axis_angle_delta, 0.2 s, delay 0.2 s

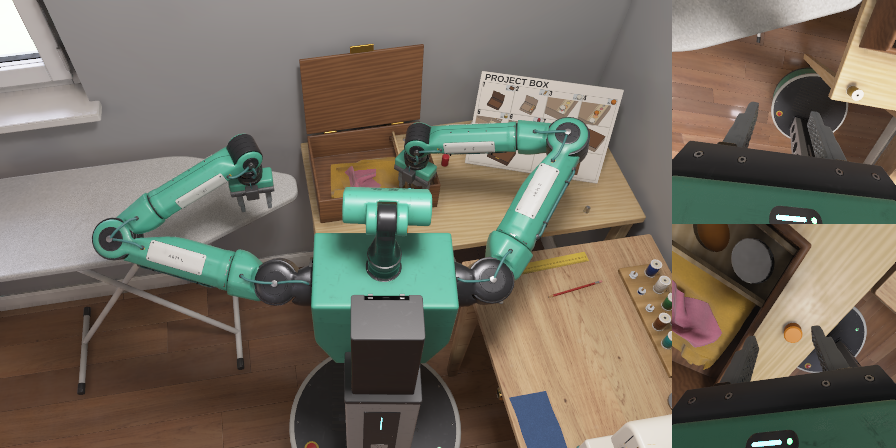R 464 -103 948, 0 0 -100, -58 -81 0, 64. L 326 330 1055, 0 0 -100, 18 -98 1, 60. Base. Camera -711 64 2430, 58 3 -82, 2 -100 -3

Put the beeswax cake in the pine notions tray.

right position: -5.7 3.0 -4.4; rotation: 0.38 0.92 0.13 0.3
left position: 0.1 0.0 0.0
base: 0.0 0.0 0.0
